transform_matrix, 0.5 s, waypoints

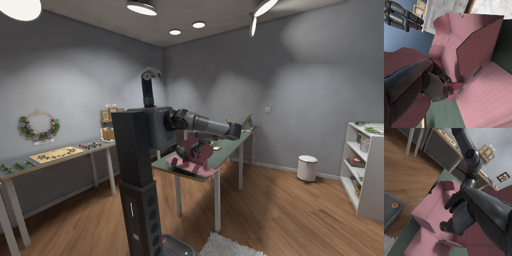R 397 -78 149, 4 1 -100, 10 100 1, 34, tips 17 22 123, 26 72 125, 6 72 125, -13 40 67. L 514 129 53, 50 -5 -87, 11 99 0, 0, tips 17 -38 123, 24 -52 124, 6 -51 124, -14 -43 57. Base. Camera -655 -731 649, 82 53 -20, 53 -85 -4
right matrix: -0.994 0.098 0.044 0.397 0.098 0.995 0.008 -0.078 -0.043 0.012 -0.999 0.149; gripper: 0.034; thumb: 0.017 0.022 0.123; index: 0.026 0.072 0.125; middle: 0.006 0.072 0.125; ring: -0.013 0.040 0.067
left matrix: -0.862 0.108 0.495 0.514 0.096 0.994 -0.051 0.129 -0.498 0.004 -0.867 0.053; gripper: 0.000; thumb: 0.017 -0.038 0.123; index: 0.024 -0.052 0.124; middle: 0.006 -0.051 0.124; ring: -0.014 -0.043 0.057
base: 0.000 0.000 0.000

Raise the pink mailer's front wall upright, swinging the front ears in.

right matrix: -0.995 0.095 0.012 0.395 0.095 0.995 0.008 -0.096 -0.011 0.009 -1.000 0.148; thumb: 0.017 0.021 0.123
left matrix: -0.861 0.107 0.498 0.514 0.094 0.994 -0.051 0.130 -0.501 0.003 -0.866 0.050; thumb: 0.025 -0.069 0.108; index: 0.023 -0.038 0.117; middle: 0.006 -0.036 0.116; ring: -0.013 -0.043 0.057
